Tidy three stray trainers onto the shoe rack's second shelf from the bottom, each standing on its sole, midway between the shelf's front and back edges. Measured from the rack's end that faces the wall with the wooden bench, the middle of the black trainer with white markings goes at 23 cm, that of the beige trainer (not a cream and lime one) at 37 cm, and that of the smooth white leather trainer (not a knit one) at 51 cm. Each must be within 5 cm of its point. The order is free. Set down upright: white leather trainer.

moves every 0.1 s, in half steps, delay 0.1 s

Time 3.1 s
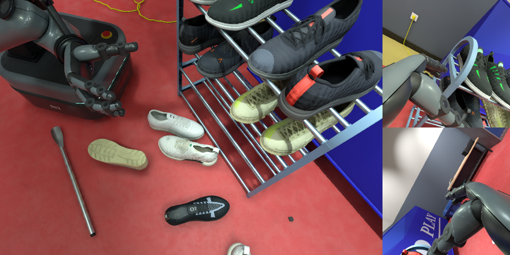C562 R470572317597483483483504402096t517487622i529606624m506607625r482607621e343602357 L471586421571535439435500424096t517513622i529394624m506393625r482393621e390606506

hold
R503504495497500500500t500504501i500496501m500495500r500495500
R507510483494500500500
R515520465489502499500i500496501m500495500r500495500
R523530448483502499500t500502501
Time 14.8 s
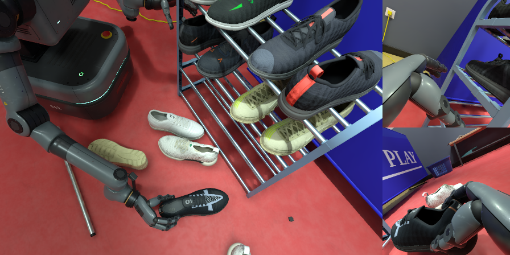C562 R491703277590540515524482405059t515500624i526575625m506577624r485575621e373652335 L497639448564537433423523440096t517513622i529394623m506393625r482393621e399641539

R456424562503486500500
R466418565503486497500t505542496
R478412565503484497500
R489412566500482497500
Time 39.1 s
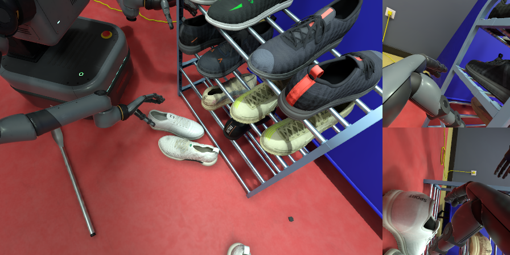C562 R468701376583555490522483596092t517492623i529601625m506601625r483601621e372620309 L497639448564538433423523440096t517513622i529394623m506393625r482393621e399641539

hold
hold
R504508502
R507518502
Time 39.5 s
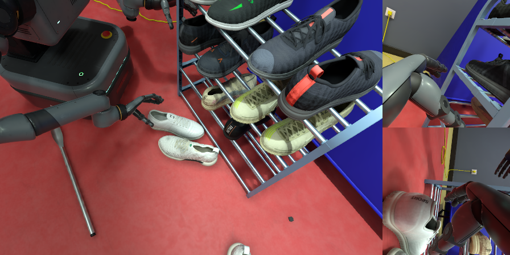C562 R467702375583555490523483596092t517492623i529601625m506601625r483601621e372620309 L497639448564538433423523440096t517513622i529394623m506393625r482393621e399641539

R511530501501498499500
R517540501t500504500i500497500m500498500r500497500
R521548500t500505501i500498501m500499500r500496500
R521548500t500518503i499491502m500495500
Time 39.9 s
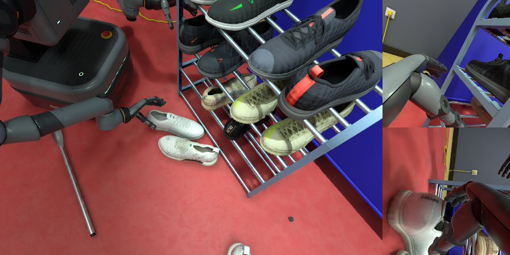C562 R470708376583555491522483596091t517493624i528600625m506601625r483601621e372627312 L497639448564538433423523440096t517513622i529394623m506393625r482393621e399641539

R516542500t500501500i500498500m500497500
R513534499t500512501i500494501m500497500
R509522498500500500500t501523499i499488501m500494500r500497500
R504514496t502532498i499482501m500492500
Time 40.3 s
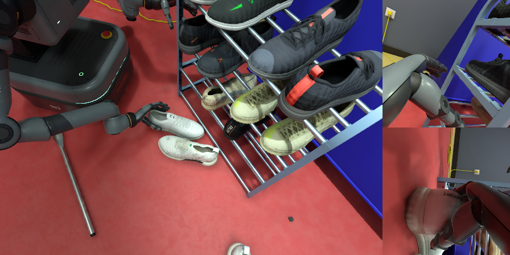C562 R474717376583555492522482596077t517503625i528595626m506597625r483597621e373635317 L497639448564538433423523440096t517513622i529394623m506393625r482393621e399641539

R504508496500500500500t501489498i500504498m500501500r500501500
Ri501510498m500498500r500495500
Rm500495500
Rt500494499m500495500
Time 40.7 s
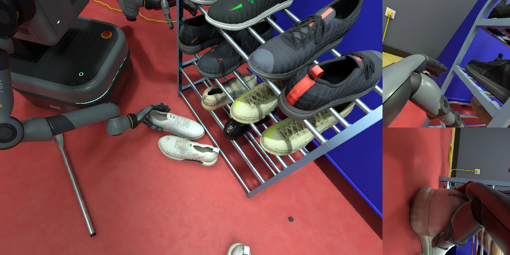C562 R474719376583556492522482596076t517502624i528596625m506594625r483595621e374636318 L497639448564538433423523440096t517513622i529394623m506393625r482393621e399641539

Rm500500499r500495500
Rt500516502i499489502m500497500r500498500
Rt501533500i499480502m500492499
Rt502544495i498474501m500488499
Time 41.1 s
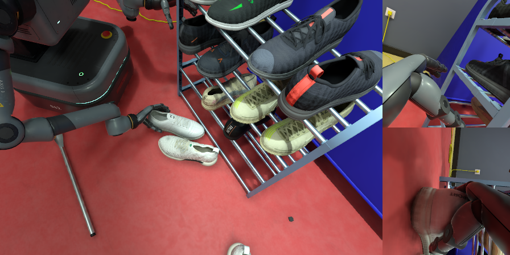C562 R474719376583555492522482596079t517499624i528598625m506591624r484588621e374636318 L497639448564538433423523440096t517513622i529394623m506393625r482393621e399641539

Rm500488498
Rt503537492i499484499m500485498r500498500
Rt504537493
hold
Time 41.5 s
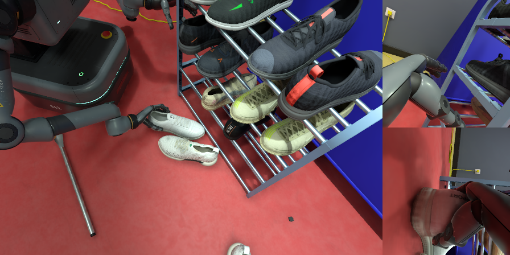C562 R474719376583555491522482596063t516508625i527587626m506589624r484588621e374636318 L497639448564538433423523440096t517513622i529394623m506393625r482393621e399641539

Rm500486498r500494500
hold
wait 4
R499488501500500497500
R499476501500500494500
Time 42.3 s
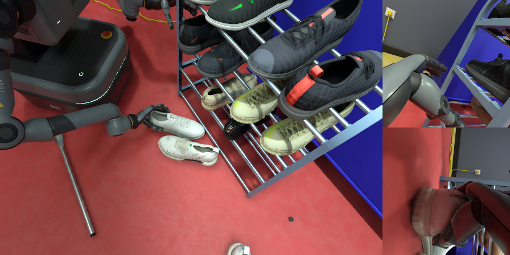C562 R474719376583555492521482596063t517508625i527587625m506588624r484586621e374636318 L497639448564538433423523440096t517513622i529394623m506393625r482393621e399641539

R496460498498498491500
R489446496498496489500i499485500r500499500
R479432492498492489500i499485500r500501500
R471424488499484490500
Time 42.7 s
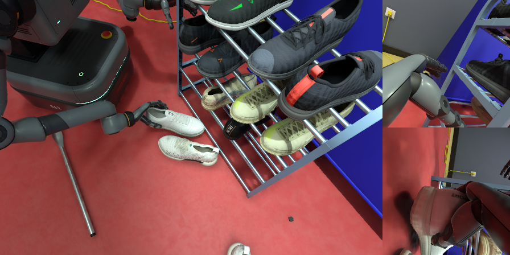C562 R472709375586550493518482597063t518508625i527587625m506588624r484585621e371632315 L497639448564538433423523440096t517513622i529394623m506393625r482393621e399641539

R463420482499476493500t501537493i499484500r500498500
R460420479499470496500
R462418481499468496500
R464418484502466496500
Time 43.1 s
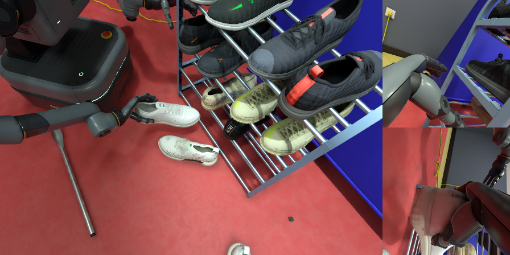C562 R464692372588547509499483599063t518508625i527587626m506588624r484585621e370612306 L497639448564537433423523440096t517513622i529394623m506393625r482393621e399641539

R470418487503464497500
R479420492501464499500
R487420498501464499500
R493422501500464497500t500537492i500485499r500499500
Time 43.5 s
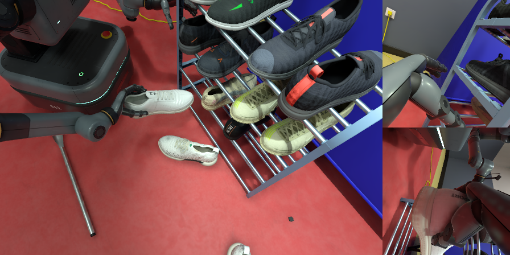C562 R458674370582547532473482595063t518508625i527587626m506588624r484585621e371592304 L497639448564538433423523440096t517513622i529394623m506393625r482393621e399641539

R497432503500468497500
R501444504501472499500
R504458504501480499500
R504474502500488500500t501537493i500485500r500497500
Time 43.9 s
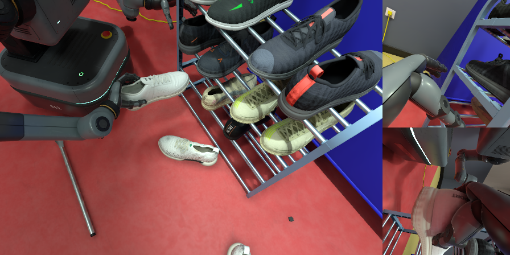C562 R457660372573546550452483586063t516508624i527587625m506588624r484586621e371584304 L497639448564538433423523440096t517513622i529394623m506393625r482393621e399641539

R501486501
R501494501501498499500
hold
hold
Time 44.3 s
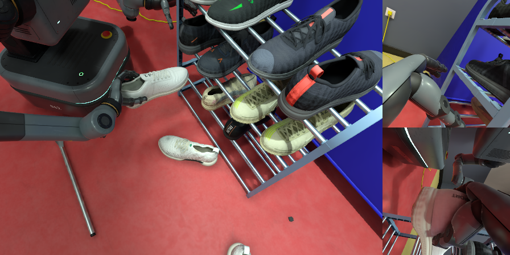C562 R457658372571547553449482584063t516508624i527587625m506588624r484586621e372583304 L497639448564538433423523440096t517513622i529394623m506393625r482393621e399641539

R511500506t502537493i500485499r500497500
R525500513i500485499r500497500e526508499
R542500524500500500500i500485500r500497500
R559500536499500501500i500485500r500497500
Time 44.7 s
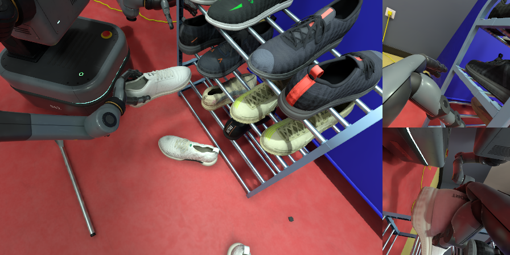C562 R461658374571547553449482584063t516508624i527587625m506588624r484586621e375584304 L497639448564538433423523440096t517513622i529394623m506393625r482393621e399641539

R574502547498500504500i500485500
R585502551497500505500i500485499
R589502552497500505500i500485499r500498500
R587502554498500504500i500485500
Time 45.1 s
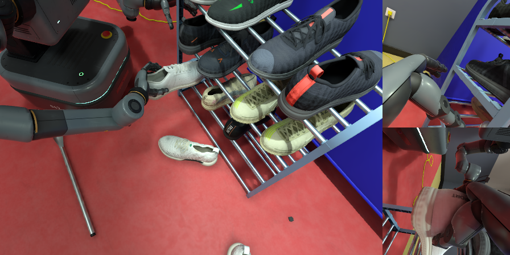C562 R478659385569551552449482584063t516508624i527587625m506588624r484586621e390592305 L497639448564538433423523440096t517513622i529394623m506393625r482393621e399641539

R586502552500500503500i500485500
R581504549i500485500r500497500
R575504546500502500500i500485500r500497500
R568506541t503537493i500485500r499497500e566512538
